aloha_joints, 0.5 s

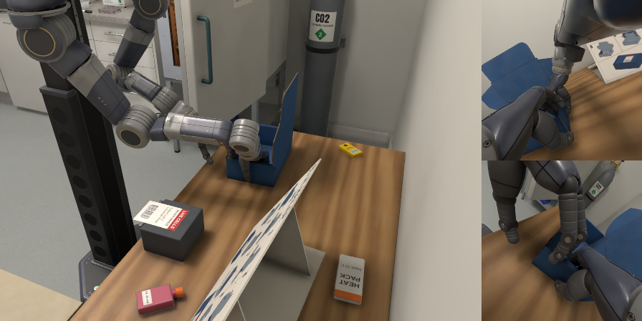R joints -28 37 25 56 22 -91 -91, 489 18 822, 0 0 -100, -16 99 0, 7, tips 15 37 123, 21 59 125, 4 59 124, -12 60 121, -27 59 109. L joints 27 -28 -56 105 -59 -35 56, 405 -3 880, 42 -17 -89, -91 -14 -40, 53, tips 15 -13 124, 21 -80 125, 4 -81 124, -13 -81 121, -28 -84 110. Torso joints 642. Base. Camera 841 -853 1507, -33 76 -56, 92 39 -1
[0.473, -0.481, -0.983, 1.839, -1.037, -0.608, 0.984, 0.55, 0.015, -0.013, 0.124, 0.021, -0.080, 0.125, 0.004, -0.081, 0.124, -0.013, -0.081, 0.121, -0.028, -0.084, 0.110, -0.486, 0.638, 0.434, 0.981, 0.392, -1.584, -1.595, 0.07, 0.015, 0.037, 0.123, 0.021, 0.059, 0.125, 0.004, 0.059, 0.124, -0.012, 0.060, 0.121, -0.027, 0.059, 0.109, 0.642, 0.000, 0.000, 0.000]

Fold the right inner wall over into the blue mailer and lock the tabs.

[0.475, -0.477, -0.941, 1.778, -1.056, -0.550, 1.028, 0.55, 0.015, -0.013, 0.124, 0.021, -0.080, 0.126, 0.003, -0.081, 0.125, -0.013, -0.081, 0.121, -0.028, -0.083, 0.110, -0.481, 0.647, 0.433, 0.966, 0.390, -1.582, -1.598, 0.00, 0.017, 0.041, 0.122, 0.021, 0.056, 0.124, 0.004, 0.060, 0.125, -0.012, 0.060, 0.121, -0.027, 0.058, 0.109, 0.641, 0.000, 0.000, 0.000]
